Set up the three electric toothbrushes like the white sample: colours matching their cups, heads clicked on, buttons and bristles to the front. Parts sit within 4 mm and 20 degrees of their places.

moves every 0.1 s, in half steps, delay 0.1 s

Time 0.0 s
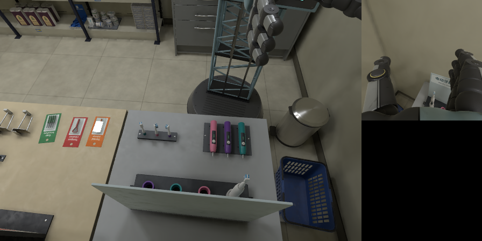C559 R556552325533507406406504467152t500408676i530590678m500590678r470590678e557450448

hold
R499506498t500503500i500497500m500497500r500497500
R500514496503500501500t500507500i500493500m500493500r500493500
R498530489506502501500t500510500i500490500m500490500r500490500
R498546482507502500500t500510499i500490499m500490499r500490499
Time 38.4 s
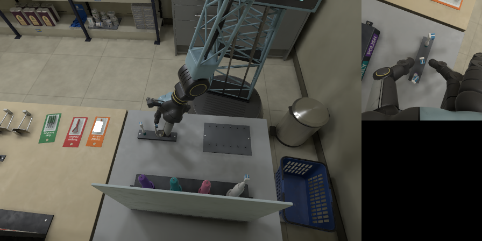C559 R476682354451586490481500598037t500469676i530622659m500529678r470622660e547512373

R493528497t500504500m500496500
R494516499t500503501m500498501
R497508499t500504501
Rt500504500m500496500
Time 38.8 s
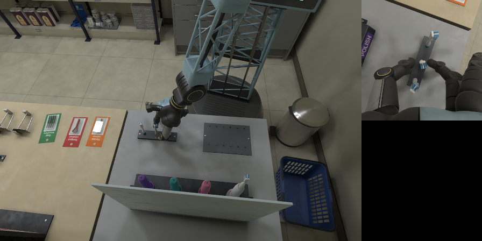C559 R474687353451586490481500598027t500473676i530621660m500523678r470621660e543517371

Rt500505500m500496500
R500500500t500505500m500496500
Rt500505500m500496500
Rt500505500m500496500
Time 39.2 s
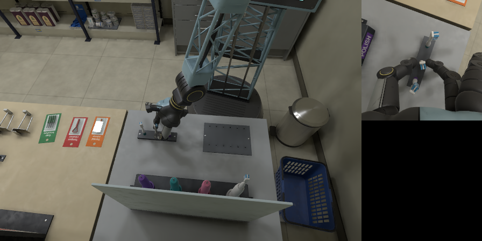C559 R474688353451586490481500598018t500478676i530621660m500519678r470621660e542518371

Rt500505500m500496500
Rt500505500m500496500
Rt500505500m500496500
Rt500501500m500499500
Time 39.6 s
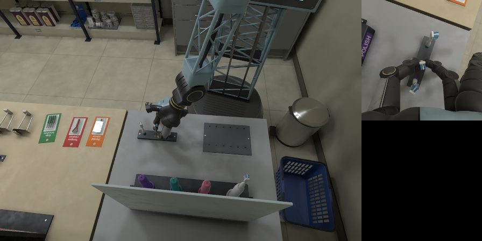C559 R474688353451586490481500598009t500483676i530621660m500515678r470621660e542518371

Rt500512495i500501499m500481492r500501499
Rt500522488i500498502m500466480r500498502
Rt500529484i500494505m500458473r500494505
R500496500i500492506r500492506
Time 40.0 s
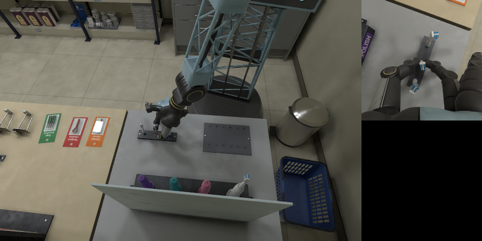C559 R474688353451586490481500598004t500485675i530619662m500512677r470619662e542518371

R500488500t500528485i500492506m500459474r500492506e512492500
R503474498i500493505r500494505
R507458493500496500500i500494504r500494504
R518448479500490500500
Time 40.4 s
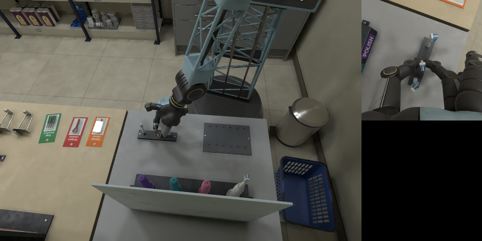C559 R474684353451586490480500598004t500486675i530610668m500512677r470611668e544516371

R532442461500480500500i500496503r500498501
R546444442500472500500i500496502
R556444432500466500500
R560444427500464500500i500499500
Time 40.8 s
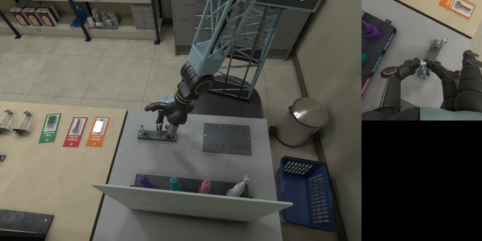C559 R480674346452586484469500595004t500486675i530606671m500512677r470603673e549506375

R561442424500462500500i500497501
R561444424500462500500i500495502
R561444424499462498500
R559444425499464498500i500494503
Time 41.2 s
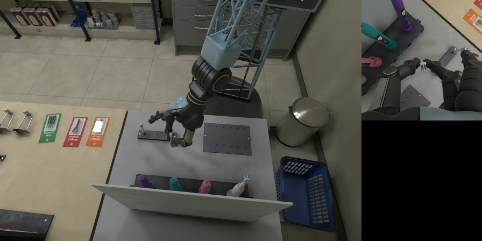C559 R494662329459586471443500582004t500486675i530600674m500512677r470603673e556497380

R559444425499464498500
R561444424500462500500
R561442424500462500500
R561444424500462500500
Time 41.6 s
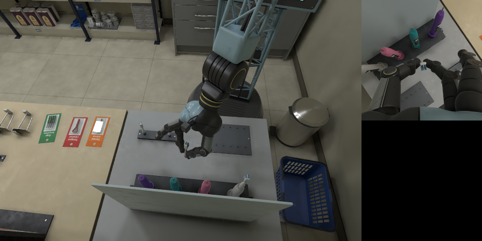C559 R506650313467586462424500565004t500486675i530596676m500512677r470603673e559490385

R558446423499462498500
R548456427499464498500
R536470433499466498500
R521486447499472498500
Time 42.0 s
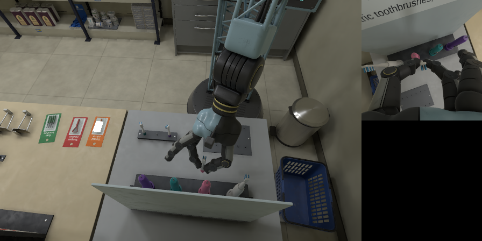C559 R518641298478586455410500543004t500486675i530595676m500512677r470603673e559485389

R507498462499482498500
R499504479499490498500
hold
hold
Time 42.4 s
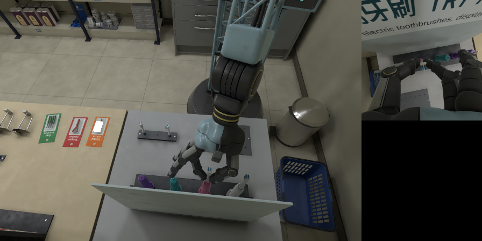C559 R520640291484586452405500532004t500486675i530595676m500512677r470603673e553487389

hold
R499502503
R499504503
R499506503
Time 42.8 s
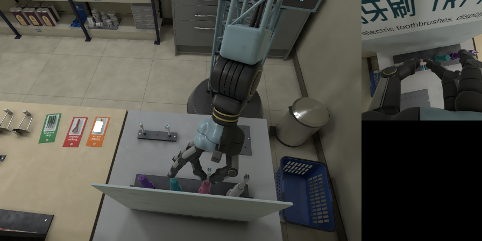C559 R519640291484586452405501532004t500486675i530595676m500512677r470603673e551487389

R501506502501500502500
R501506502
R501506502
R499510503
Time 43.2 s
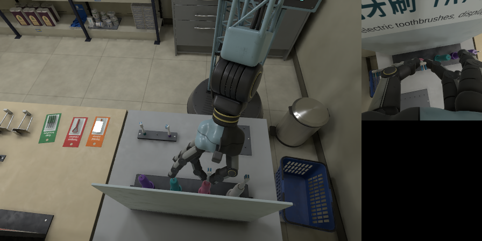C559 R520642292484586452405500532004t500486675i530595676m500512677r470603673e552487388

R498512501
R500512500
R502506499
R500504500
